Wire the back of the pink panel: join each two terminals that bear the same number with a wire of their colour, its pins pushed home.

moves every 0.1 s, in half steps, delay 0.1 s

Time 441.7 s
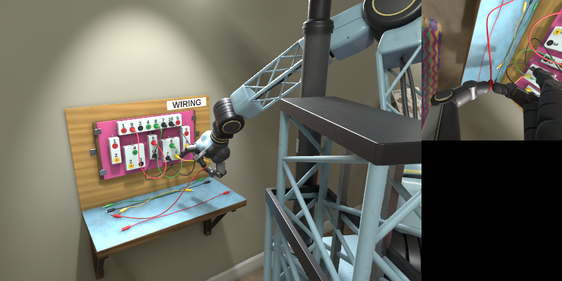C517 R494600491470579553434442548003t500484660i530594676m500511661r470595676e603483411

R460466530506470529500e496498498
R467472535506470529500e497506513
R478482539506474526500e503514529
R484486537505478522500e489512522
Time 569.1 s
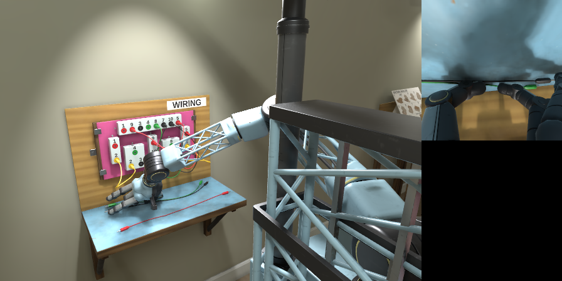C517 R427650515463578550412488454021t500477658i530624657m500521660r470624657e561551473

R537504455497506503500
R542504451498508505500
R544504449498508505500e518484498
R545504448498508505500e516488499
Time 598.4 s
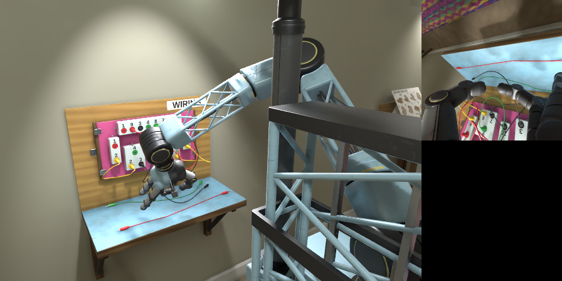C517 R470620483512580558404525485021t500477658i530625657m500521660r470622660e566512451

R478502479500494500500 B501500482
R474500476501494502500e469510501 B501500481
R471500473501492502500 B501500480
R467502471500492500500 B501500478
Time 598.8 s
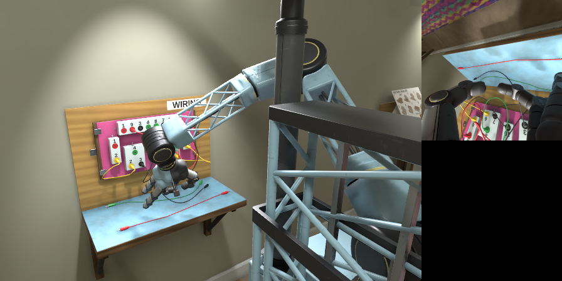C517 R471620484512580558404524487021t500477658i530625657m500521660r470622660e568512451

R466502469500492500500 B500500476
R466502472500492500500 B499500475
R466502468498492501500e461512500 B499500474
R463502467498490501500e460514501 B499500473
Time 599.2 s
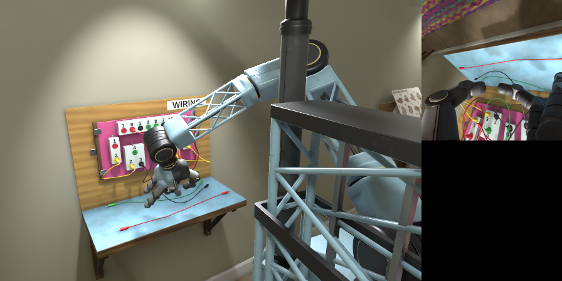C517 R473620485513580558404525487021t500477658i530625657m500521660r470622660e569513451

R459502465500490500500e456512499 B499500473
R458500464500490500500e453510497 B499500474
R455500461501490502500e452510496 B500500475
R457500463501490502500e454510496 B500500475
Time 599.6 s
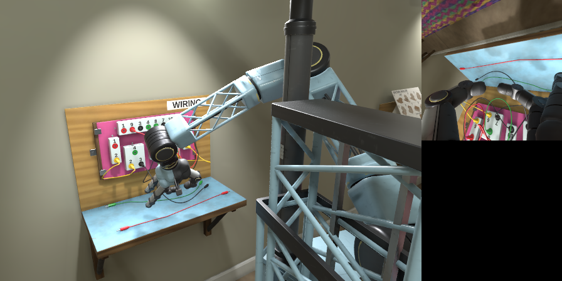C517 R473620486513580558404525488021t500477658i530625657m500521660r470622660e571514451

R457502464500490500500e453512497 B500500476
R458500463500490500500e453512498 B500500477
R459502463500490500500 B500500478
R462500466500490500500 B500500479
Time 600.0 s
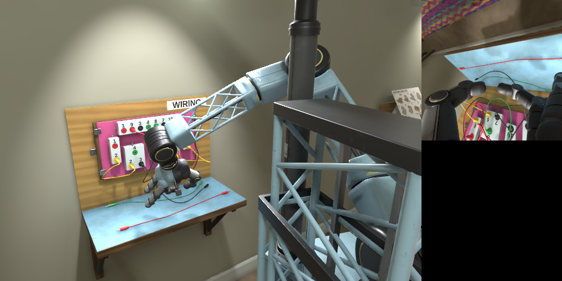C517 R473620486513580558404525488021t500477658i530625657m500521660r470622660e571515451

R463502469498492501500 B500500481
R465502470498492501500 B500500483
R467502471500492500500 B500500484
R471500474500492500500e462512501 B500500486
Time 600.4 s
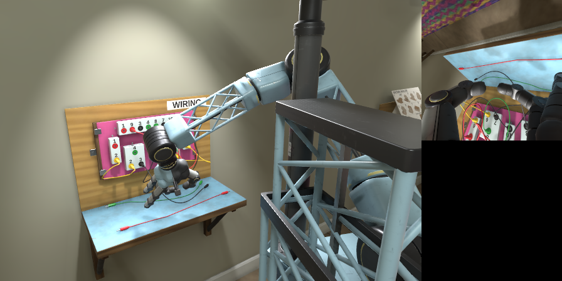C517 R472620485513581558404525487021t500477658i530625657m500521660r470622660e571516451

R474500476501494502500e466514503 B500500488
R478502479501494502500 B500500491
R481502479 B500500493
R484500484500496500500 B500500495
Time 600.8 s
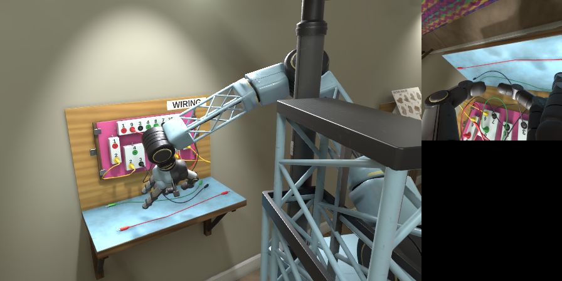C517 R470620484512580559404524486021t500477658i530625657m500521660r470622660e570517451

R487500489
R491500491500496500500
R494502492
R495500493
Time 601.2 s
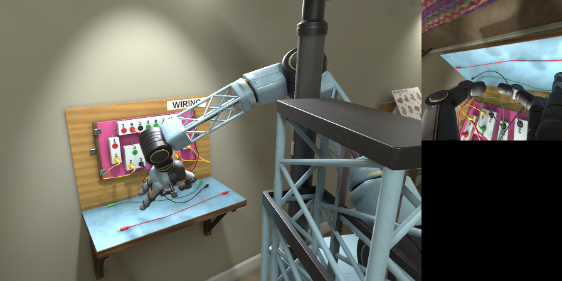C517 R468620482511580559404525484021t500477658i530625657m500521660r470622660e569517450

hold
hold
R503502500
R503502500
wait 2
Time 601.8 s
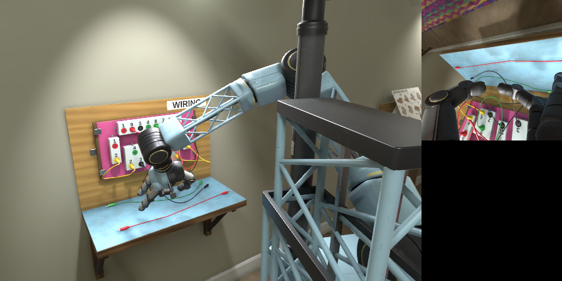C517 R468620482511580559404525484021t500477658i530625657m500521660r470622660e568517450

R511506505500502503500
R523510511500504507500
R542520521499506513500
R560526529498508518500e555506515
R578536537496510525500e580508519
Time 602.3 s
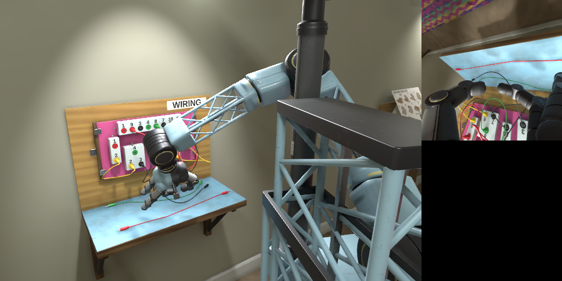C517 R472622484509580559403520486021t500477658i530625657m500521660r470622660e572516451

R590542547497512530500e594512519
R593546551497512530500e599516518
R590548556497512530500e598524516
R580546563497508527500e589530518
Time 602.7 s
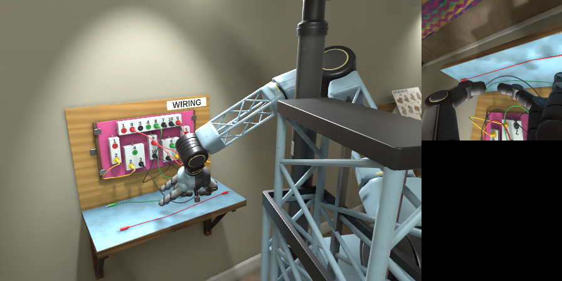C517 R488630492498582557400502494021t500477658i530625657m500521660r470622660e593517454

R568544572498502521500e580540519
R547540580500496517500e563546523
R530536584500494514500e545550525
R510530586501492512500e520548528
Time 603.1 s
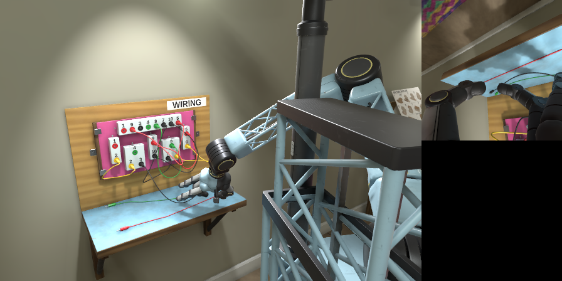C517 R501639506487582556401486497021t500477658i530625657m500521660r470622660e612524457

R495524582503492508500e501546529
R475516579505494507500e479544530
R463512573505496504500e462542530
R455508571505496504500
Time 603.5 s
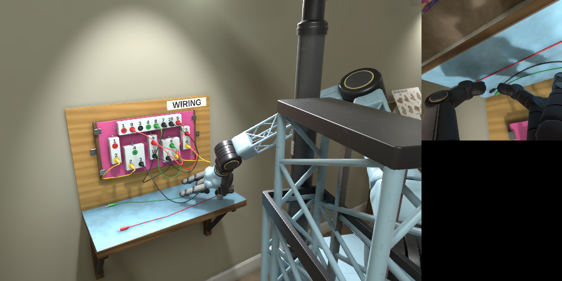C517 R500643523479580556402480492021t500477658i530625657m500521660r470622660e617534462

R456506569505496504500
R461504562505496504500
R467504550505496504500
R477502533
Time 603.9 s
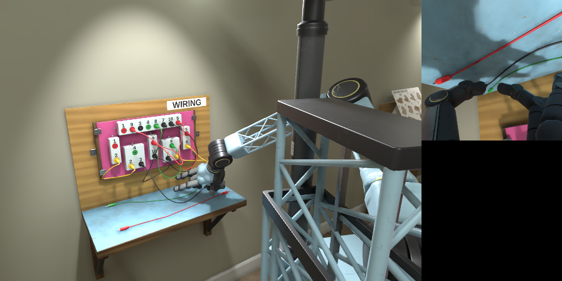C517 R492645538476578557403478489021t500477658i530625657m500521660r470622660e610540466

R485502520504498502500e477518512
R493500510
hold
hold
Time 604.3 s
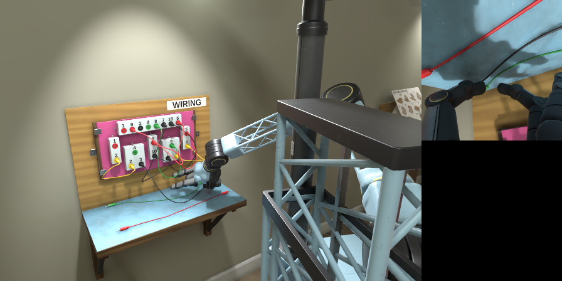C517 R488645543474577558403477487021t500477658i530625657m500521660r470622660e607544468

hold
hold
R496504505
R490508514500500503500
R487516519
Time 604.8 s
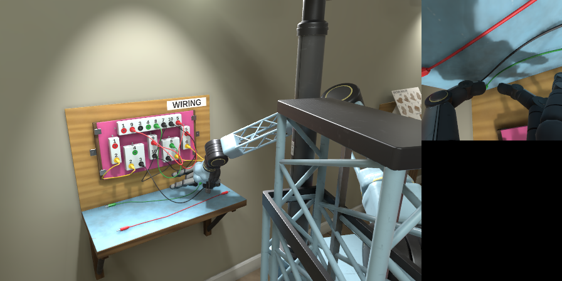C517 R487645544474577559404477487021t500477658i530625657m500521660r470622660e607544468

R488522518
R493524510501500502500
R502522499
R512514486
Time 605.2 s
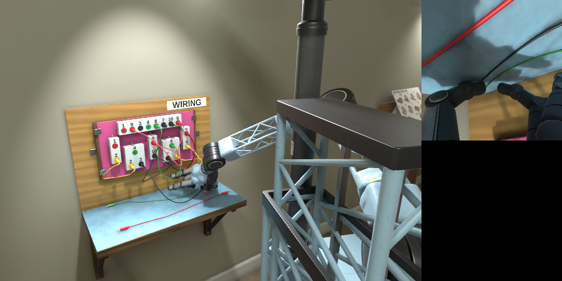C517 R485650547473576559404476487021t500477658i530625657m500521660r470622660e605548470

R520508473500502500500e507500500
R529506462500504503500
R535506456500506503500
R536504454500506503500t500498502
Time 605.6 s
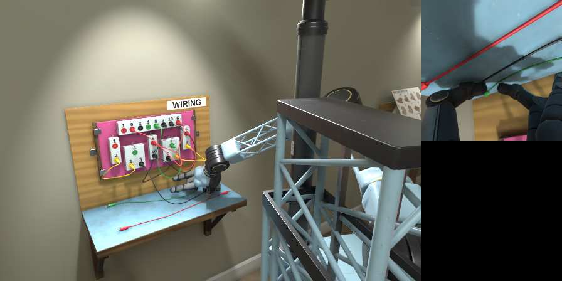C517 R489650541473576559404475488019t500478657i530625657m500521660r470622660e608547470

R531502458500506503500t500497502
R525490473
R516478491497504500500
R516470508496504491500
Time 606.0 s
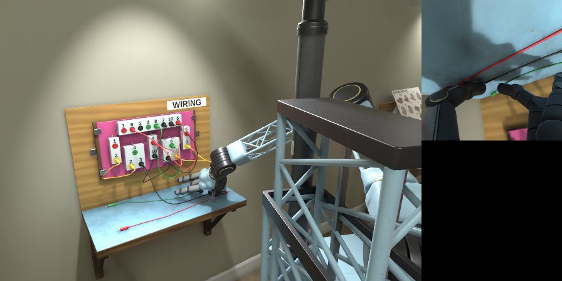C517 R494649535475576560404475491021t500476658i530625657m500521660r470622660e613543467

R524472520493506483500t500500499
R526478523494506482500
R521486519496506483500
R514494510497504490500
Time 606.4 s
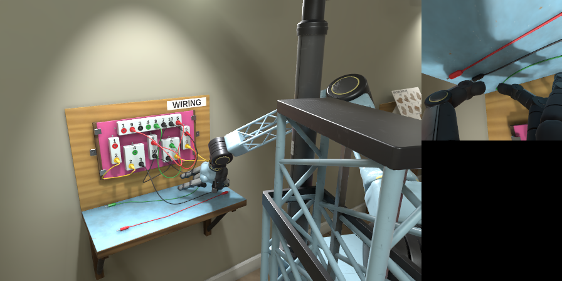C517 R499643538485580558401484496021t500476658i530625657m500521660r470622660e610537465

hold
hold
hold
hold
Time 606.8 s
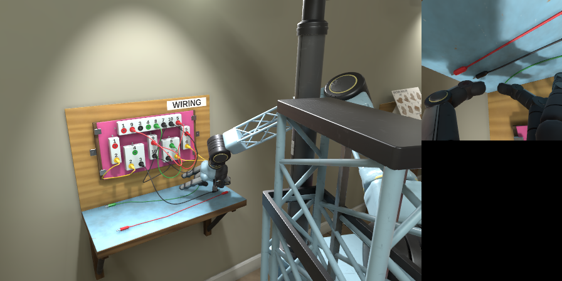C517 R500643539488581557401488497021t500476657i530625657m500521660r470622660e608535464

hold
hold
hold
hold
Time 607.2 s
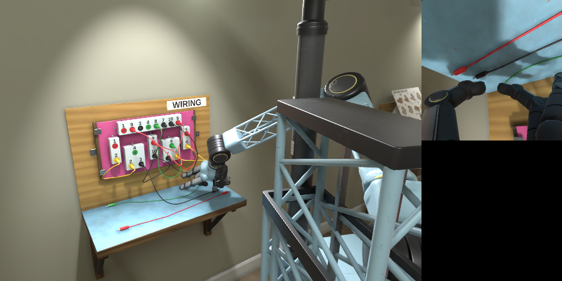C517 R500643539488581557401488497021t500476657i530625657m500521660r470622660e608535464

hold
hold
hold
R503502500500504500500
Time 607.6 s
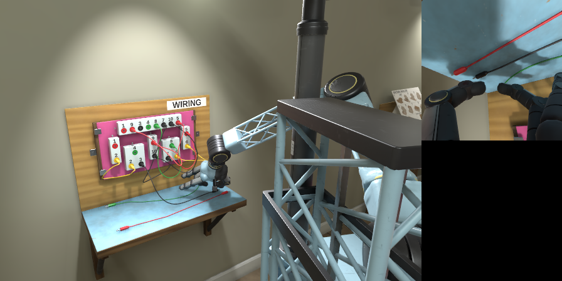C517 R500643539488581557401488497021t500476657i530625657m500521660r470622660e608535464

R504502499500508500500e482508506
R506502498498516501500
R508502497498524501500
R508500497501532502500
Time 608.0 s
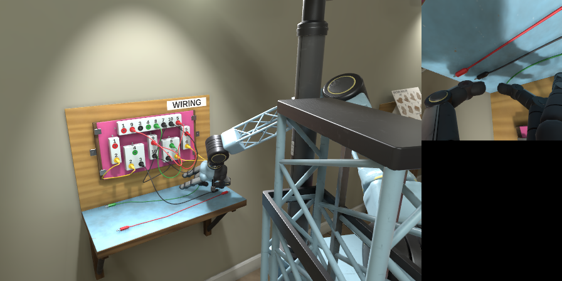C517 R501643539492581558401487505021t500476657i530625657m500521660r470622660e607536465

R509500496501536502500
R510500497501538502500
R510502497500538500500e450510509
R510504497500538500500
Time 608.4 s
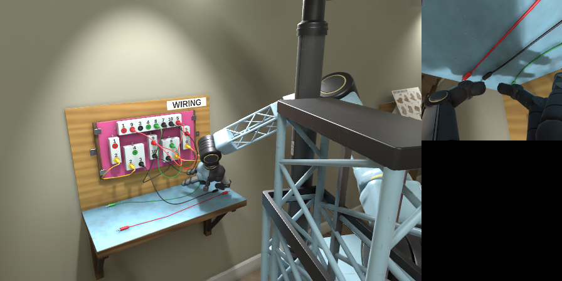C517 R502643538506581558406486530021t500476657i530625657m500521660r470622660e600535465

R510502497498538501500
R509502496500540503500
R510500497501540502500
R510502497500538500500e451520508
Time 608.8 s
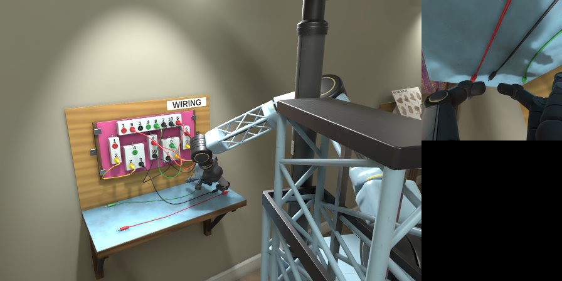C517 R505643538520581554417485554021t500476657i530625657m500521660r470622660e593537466

R510502497500536500500
R512502499500534500500
R509502499500530500500
R506502498498520501500
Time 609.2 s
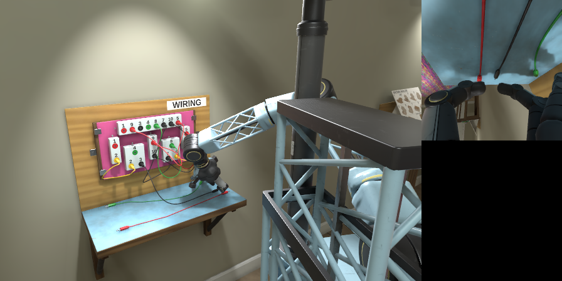C517 R507643537533582548434484573021t500476657i530625657m500521660r470622660e586540467

R506502501500512500500
R503500500500506500500
R502502499
hold
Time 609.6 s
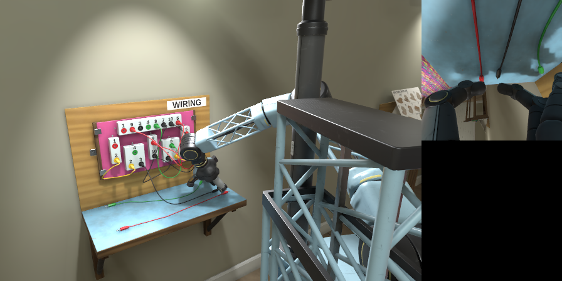C517 R507643537537582544440484578021t500476657i530625657m500521660r470622660e583541468

hold
hold
R499502506
R498506514
R493514522
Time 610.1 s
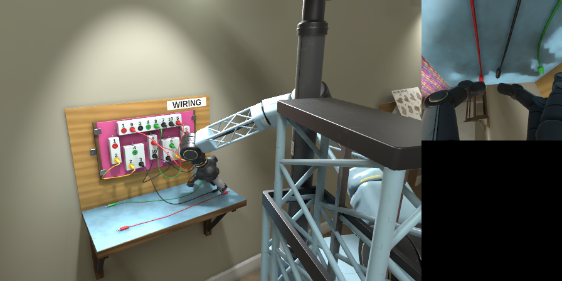C517 R507643538537582544440485578021t500476657i530625657m500521660r470622660e583541468

R493518527e474530511
R493520525e475530510
R494524516e477528509
R497524507
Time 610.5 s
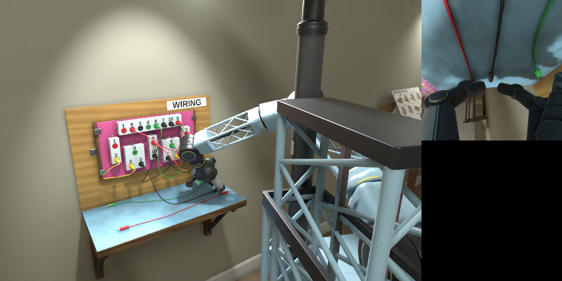C517 R505647543537582544440485579021t500476657i530625657m500521660r470622660e580545469

R500520503
R503514500
R502510499
hold
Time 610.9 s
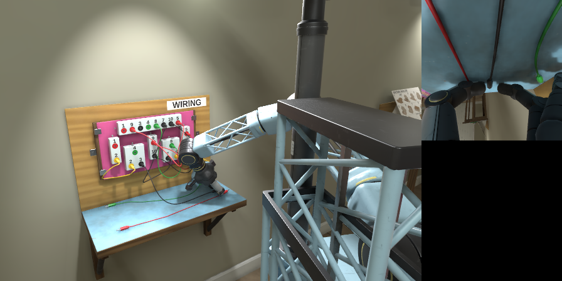C517 R505650543537582544440485578021t500476657i530625657m500521660r470622660e579548470

Rt500500501
R502504499501500502500
Rt500500501
hold
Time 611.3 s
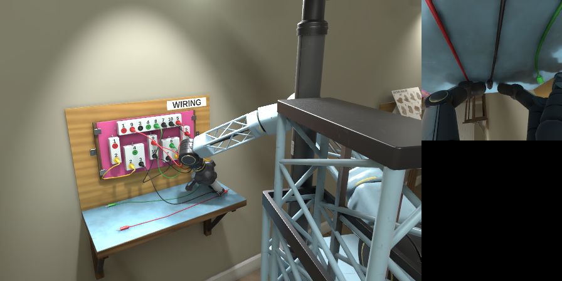C517 R505651543537582544440485578021t500477657i530625657m500521660r470622660e579548470

hold
Rt500501501m500498500r500503497
R499504498t500505500m500495500
hold
Rm500495500
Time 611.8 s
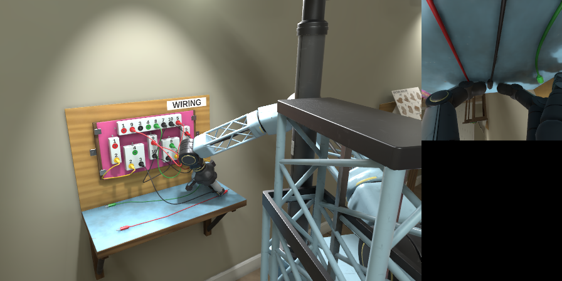C517 R505651543537582544440485578018t500478658i530625657m500519660r470621660e579548470

Rt500504500m500495500
Rm500495500
R503498500t500503500m500495500
R503494500t500504500m500495500
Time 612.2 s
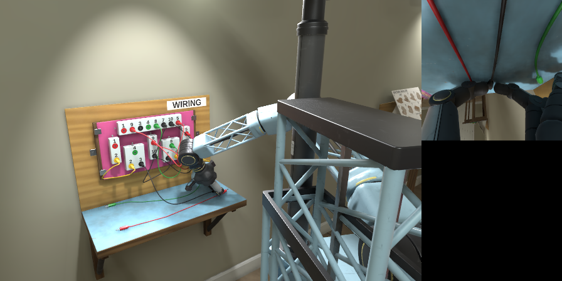C517 R505651543537582544440485578007t500482658i530625657m500513660r470621661e579548470

R504484495t500504500m500495500
R507476485t500503498i500499501m500494497r500503497
R515470470t500509494i500495505m500485490r500500499
R523472454t500514490i500493506m500477483r500497503e516470488
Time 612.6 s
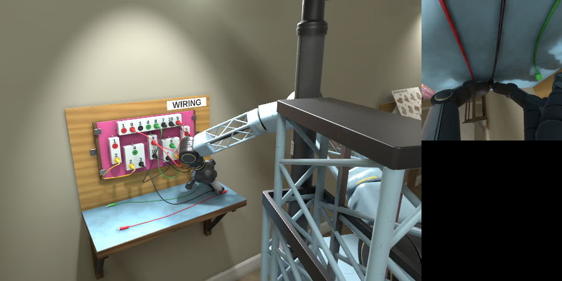C517 R505648542536582545440484578004t500484659i530625657m500511662r470620661e580545469

R528476443t500516490i500492507m500475482r500494504e520468486
R530478439t500517489i500491507m500474481r500494504e518466484
R523484449i500493505r500493505
R518490467i500494504m500474482r500492505
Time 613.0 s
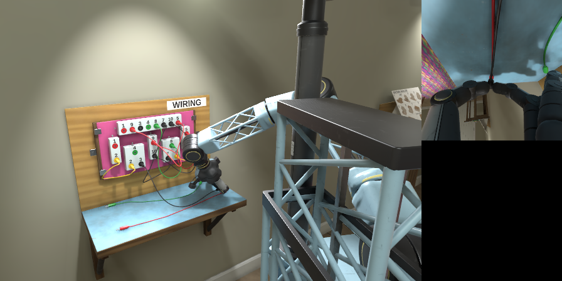C517 R510642531536582545440484578004t500484659i530615665m500511661r470613666e587538466

R510498483i500495503r500492505
Ri500495503r500493504
Ri500494503r500493504
Ri500494503r500494503
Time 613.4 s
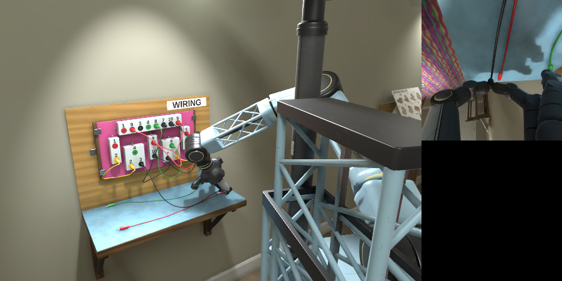C517 R512641526536582545440484578004t500484659i530607670m500511661r470605672e589534465

Ri500495503
Ri500494503r500497501
Rr500497501
Ri500497501r500496501
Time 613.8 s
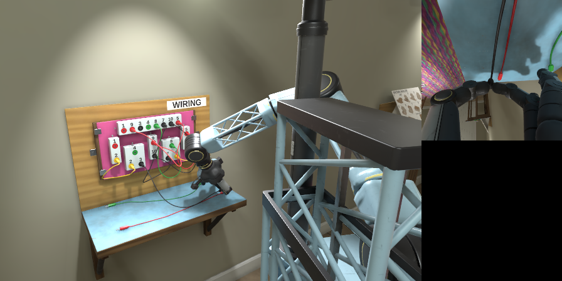C517 R512641526536582545440484578004t500484659i530601674m500511661r470598675e589534465

Ri500497501r500497501
R503500493
R504498485
R508492470500498500500
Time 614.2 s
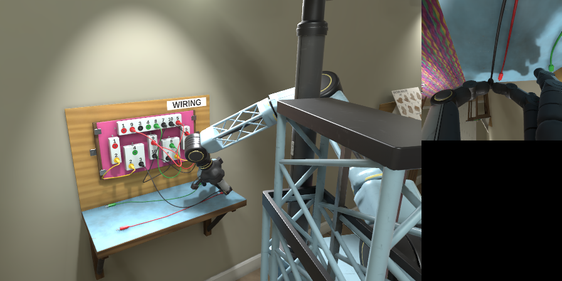C517 R512641526536582545440484578004t500484659i530596676m500511661r470594676e589534465

R512490455e503482490
R513484436501496502500e507474485
R514478424501496502500e509464479
R513464422501494502500e506454471
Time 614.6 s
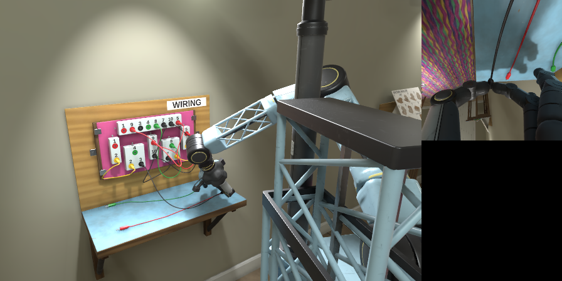C517 R514638515535582546438483577004t500484659i530596676m500511661r470594676e592530462

R509452427500494503500e508452467
R503434436498494504500e510448463
R500420446497492502500e513446459
R491404457497490502500e512444455
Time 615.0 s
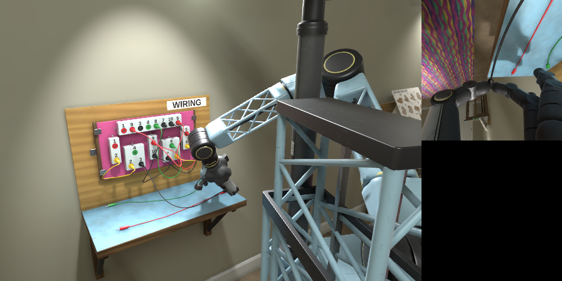C517 R515627501531582548435481574004t500484659i530596676m500511661r470594676e597519455

R487396465496490505500e513448454
R478392469497488507500e513454456
R470396472496484508500e509460461
R459400477496480508500e503470470
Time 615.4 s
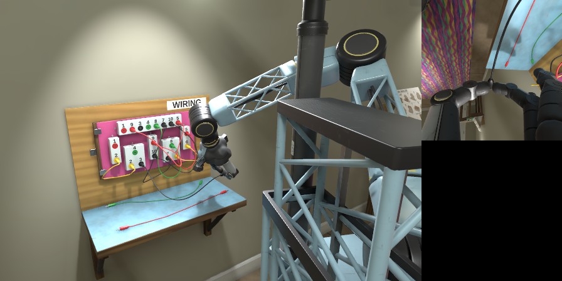C517 R511606494524584549429480568004t500484659i530596676m500511661r470594676e603507444

R452402480497478510500e501478477
R444406483498476511500e497486485
R441410486497474512500e493494493
R439418490497472512500e492502503
